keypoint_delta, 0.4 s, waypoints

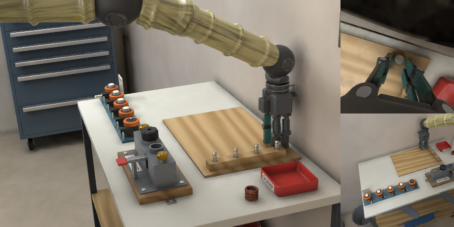R 262 654 1372, -1 100 0, 28 0 -96, 35. Camera 686, -2 38 93, 100 6 0

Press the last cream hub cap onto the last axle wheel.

R500504500501499499501499499
